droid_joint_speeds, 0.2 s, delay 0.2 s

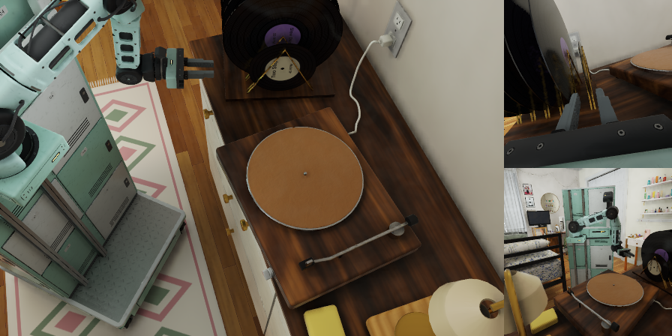R joints -72 67 13 115 -130 95 -7, 455 381 132, 88 47 -8, 47 -88 0, 28. Torso joints 920. Camera 900 -367 1090, -18 46 -87, 91 41 2

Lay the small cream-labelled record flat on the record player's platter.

[0.06, 0.21, -0.19, -0.45, -0.18, -0.14, -0.07, 0.75, 0.000]
